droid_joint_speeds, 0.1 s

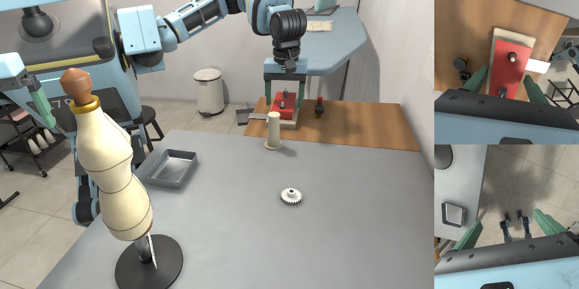R joints 152 10 -90 81 -65 98 -106, 499 5 192, 0 0 -100, 0 -100 0, 110. L joints 74 115 -48 106 107 -79 -35, 330 607 44, 0 0 -100, -53 -85 0, 78. Torso joints 260. Base. Camera 1003 283 410, -82 14 -56, 23 97 -10

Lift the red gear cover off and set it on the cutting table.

[0.00, 0.00, 0.00, 0.00, 0.00, 0.00, 0.00, 0.00, 0.00, -0.01, -0.01, 0.00, 0.00, 0.01, 0.00, 0.50, 0.000, 0.000, 0.000, 0.00]
